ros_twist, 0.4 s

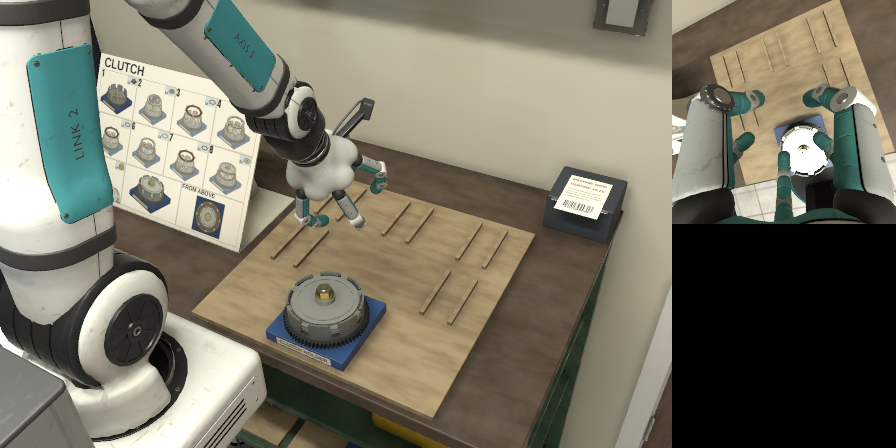R 516 0 229, 52 0 -86, -83 -27 -50, 80, tips 0 -48 146, 45 -15 147, 28 38 147, -28 39 146, -45 -15 146. Base. Camera -191 -444 845, 65 43 -63, 51 -86 -5

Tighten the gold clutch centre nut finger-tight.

finished: true
